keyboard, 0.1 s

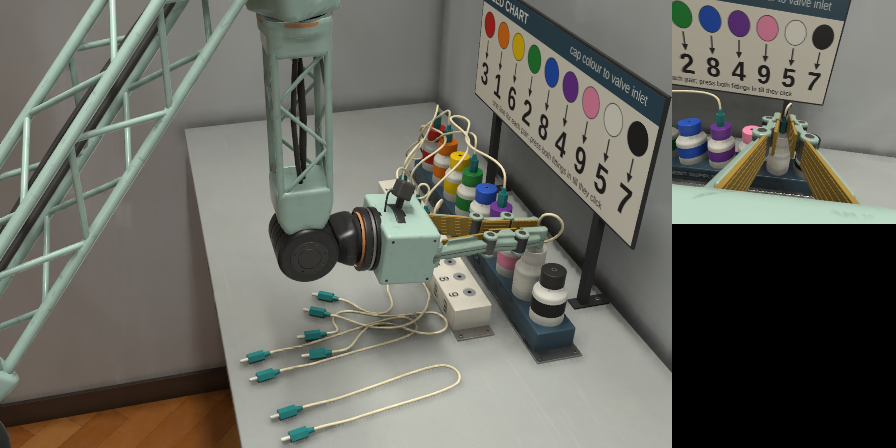R 276 628 957, 96 12 23, 24 0 -97, 14. Base. Camera 1630, 0 54 84, 100 1 0

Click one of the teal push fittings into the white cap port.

> f1 w1 x14
